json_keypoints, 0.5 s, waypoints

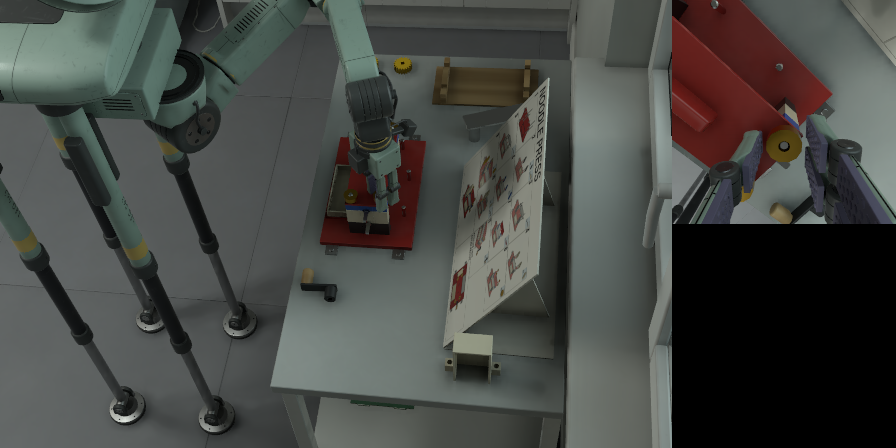R 601 -76 134, 0 0 -100, 68 -73 0, 33. Base. Camera 840 -1179 1560, -17 57 -80, 98 15 -11
{"arm": {"points": [600.8, -76.2, 254.2, 582.4, -56.9, 134.2, 618.9, -95.8, 134.2]}, "base": [0.0, 0.0, 0.000]}

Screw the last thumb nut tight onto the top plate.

{"arm": {"points": [600.6, -76.3, 253.3, 583.1, -77.1, 133.3, 618.4, -75.5, 133.4]}, "base": [-0.1, 0.2, 0.000]}
